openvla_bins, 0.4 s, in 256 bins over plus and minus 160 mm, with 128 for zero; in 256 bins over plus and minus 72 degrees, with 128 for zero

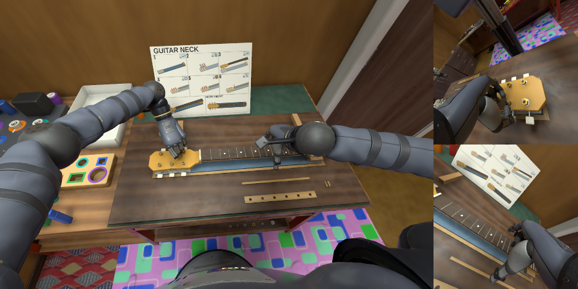R 176 20 600, 0 59 81, -8 -81 58, 73, tips 15 -13 123, 15 106 123, 6 44 74, -10 40 66, -22 39 59. L -162 29 691, 1 60 80, -50 -69 52, 9, tips 17 -30 107, 17 -65 108, 6 -43 74, -10 -40 66, -22 -40 59. Base. Head -9 54. Camera 1492, 0 -59 -81

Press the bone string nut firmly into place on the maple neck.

128 128 128 128 128 128 192 128 128 128 128 128 128 128 128 128 128 128 128 128 128 128 155 127 132 128 98 87 25 128 128 128 128 128 128 128 128 128 128 128 128 128 129 129 128 128 128 128 128
